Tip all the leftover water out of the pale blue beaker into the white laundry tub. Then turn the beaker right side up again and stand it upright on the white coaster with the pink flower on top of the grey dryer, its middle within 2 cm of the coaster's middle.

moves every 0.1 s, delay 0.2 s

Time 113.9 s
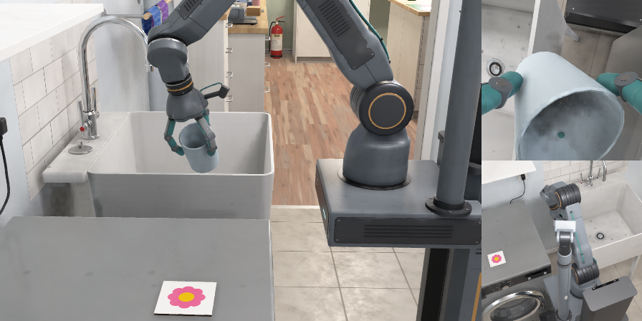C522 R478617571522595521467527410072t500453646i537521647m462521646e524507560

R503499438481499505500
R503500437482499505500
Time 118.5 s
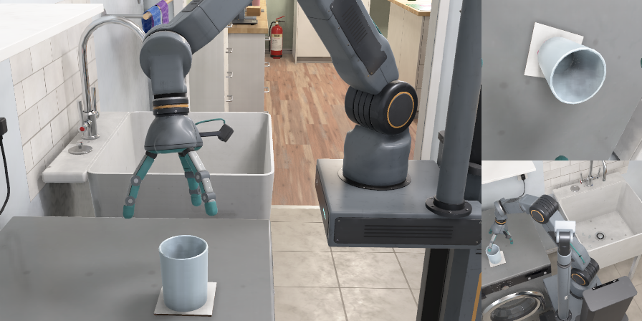C522 R476606474507595468472471408142t500417647i571541646m429541647e529510529

R496491517
hold
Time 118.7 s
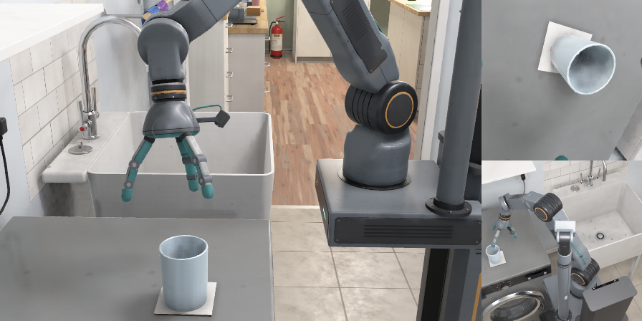C522 R474603480507594468472471408142t500417647i571541646m429541647e530507533

hold
hold
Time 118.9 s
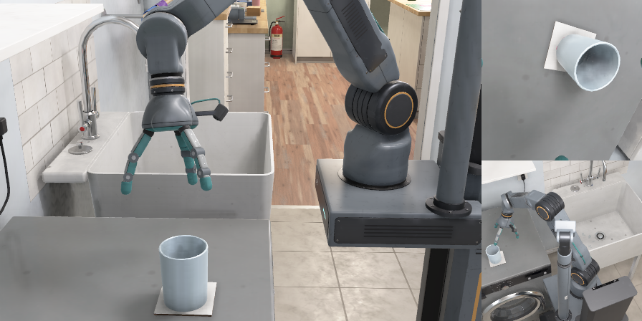C522 R474602483507595468472471408142t500417647i571541646m429541647e531506535

hold
hold
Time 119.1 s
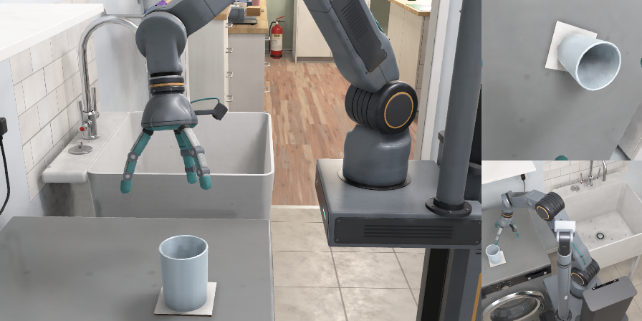C522 R473602483507595468472471408142t500417647i571541646m429541647e531506535

hold
R500499502
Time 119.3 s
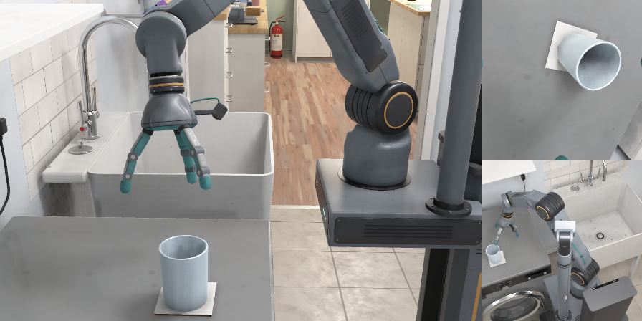C522 R473602483507595468472472408142t500417647i571541646m429541647e531506535

hold
hold
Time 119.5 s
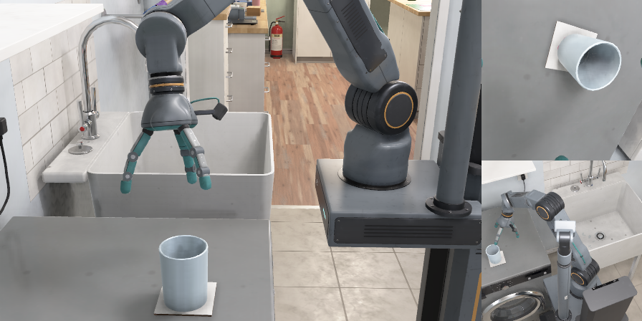C522 R473602483507595468472472408142t500417647i571541646m429541647e531506535

hold
hold
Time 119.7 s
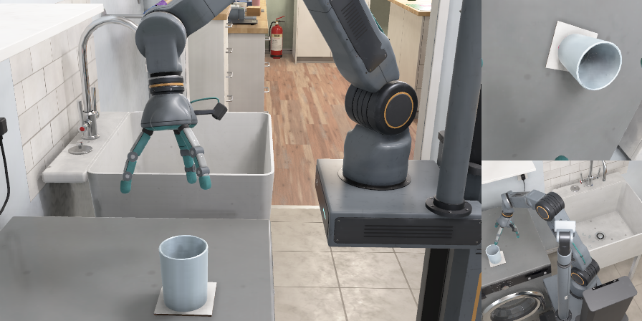C522 R473602483507595468472472408142t500417647i571541646m429541647e531506536

hold
hold
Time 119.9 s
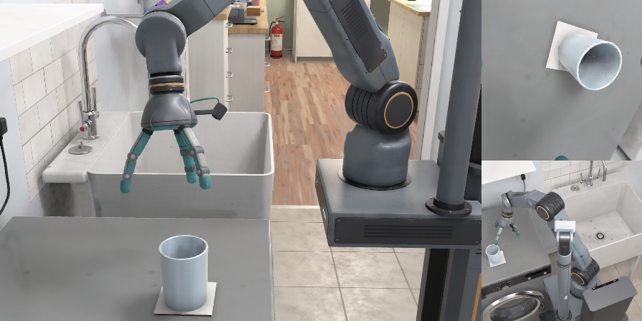C522 R473602483507595468472472408142t500417647i571541646m429541647e531506536

hold
hold
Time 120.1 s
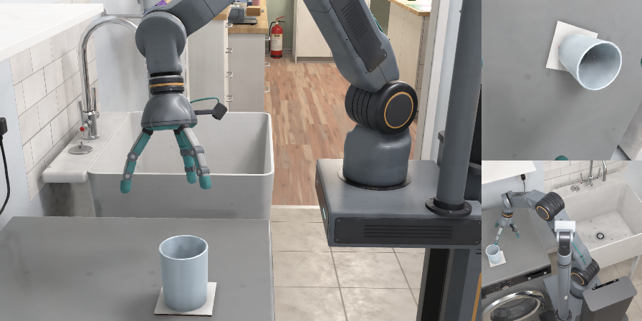C522 R473602483507595468472472408142t500417647i571541646m429541647e531506536

hold
hold
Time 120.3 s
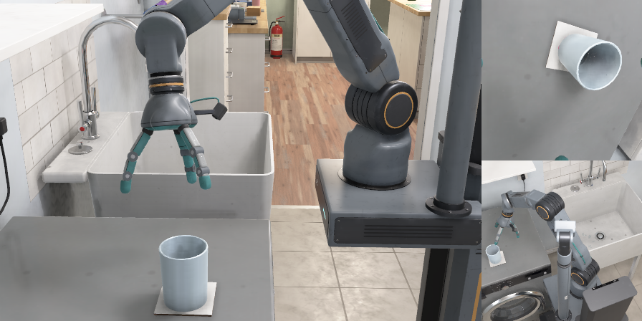C522 R473602483507595468472472408142t500417647i571541646m429541647e531506536

hold
hold
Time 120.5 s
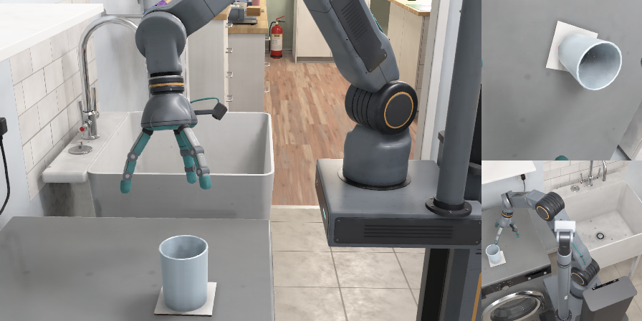C522 R473602483507595468472472408142t500417647i571541646m429541647e531506536

hold
hold
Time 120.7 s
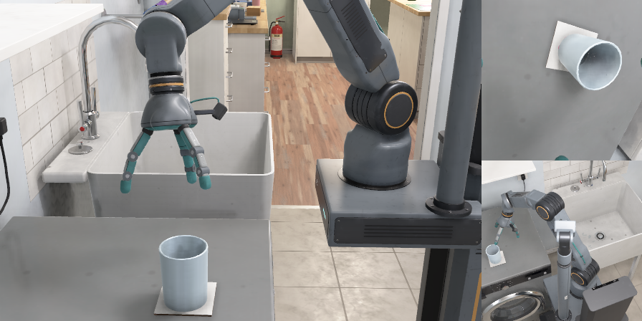C522 R473602483507595468472472408142t500417647i571541646m429541647e531506536

hold
hold
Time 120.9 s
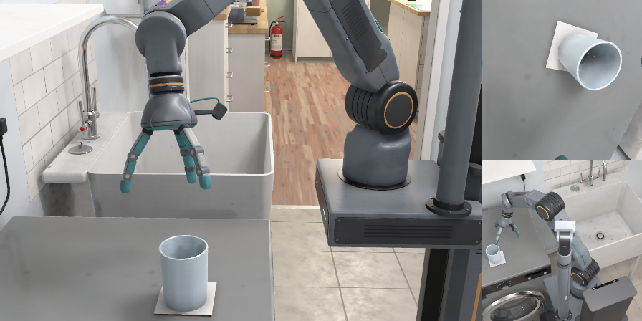C522 R473602483507595468472472408142t500417647i571541646m429541647e531506536

hold
hold
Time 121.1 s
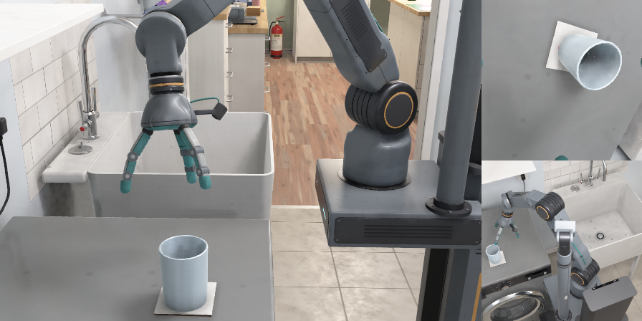C522 R473602483507595468472472408142t500417647i571541646m429541647e531506536

done
